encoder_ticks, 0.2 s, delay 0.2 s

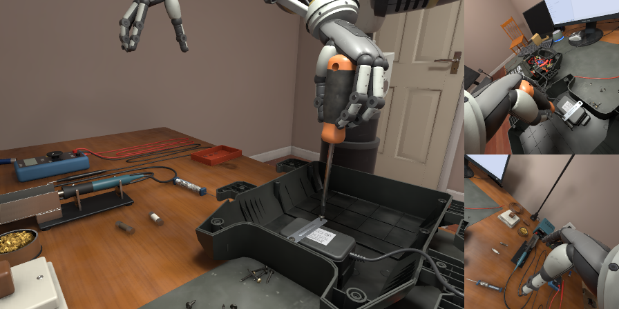R joints 107 34 -107 109 -125 70 -95, 592 -69 279, 0 0 -100, 100 0 0, 81, tips 13 -10 103, 18 89 104, 3 90 105, -11 90 102, -24 88 86. L joints 70 48 -76 114 44 -114 145, 521 239 191, 14 -8 -99, -11 -99 7, 20, tips 12 -22 104, 20 -54 104, 5 -56 103, -9 -36 47, -18 -35 43. Torso joints 263. Camera 836 427 254, -61 -73 -30, -77 63 1
3269,2440,835,3291,628,2839,966,81,13,-10,103,18,89,104,3,90,105,-11,90,102,-24,88,86,2846,2591,1181,3341,2552,754,3695,20,12,-22,104,20,-54,104,5,-56,103,-9,-36,47,-18,-35,43,263

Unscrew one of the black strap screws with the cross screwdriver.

3269,2439,836,3290,629,2839,966,81,13,-10,103,18,89,104,3,90,105,-11,90,102,-24,88,86,2863,2633,1152,3383,2512,838,3555,5,15,-44,97,18,-47,103,5,-49,101,-9,-36,46,-18,-35,43,263
